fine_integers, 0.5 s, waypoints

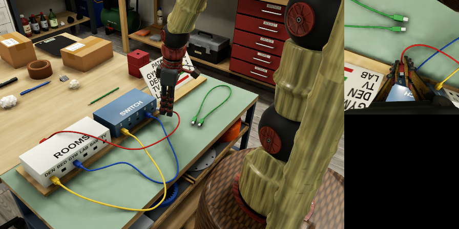R 483 -177 50, 9 4 -100, -41 91 0, 13. Base. Camera -49 496 670, 48 -64 -60, -79 -61 0
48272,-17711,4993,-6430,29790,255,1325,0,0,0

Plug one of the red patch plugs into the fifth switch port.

48491,-15970,5034,-322,31868,-32,0,-6,4,3
